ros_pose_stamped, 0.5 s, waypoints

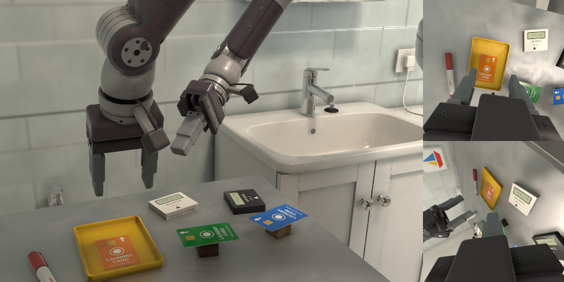R 567 118 993, 21 80 -56, -14 -54 -83, 0. L 597 296 1001, 19 -24 -95, -79 -61 0, 62. Camera 307 904 1296, 24 -91 -33, -97 -25 1
right_pose: {position: {x: 0.5672, y: 0.1177, z: 0.9926}, orientation: {x: -0.875, y: 0.112, z: -0.059, w: 0.467}}
right_gripper: {position: 0.0000}
left_pose: {position: {x: 0.5973, y: 0.2964, z: 1.0005}, orientation: {x: 0.886, y: -0.437, z: 0.139, w: 0.068}}
left_gripper: {position: 0.0620}

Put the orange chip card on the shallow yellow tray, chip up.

finished: true
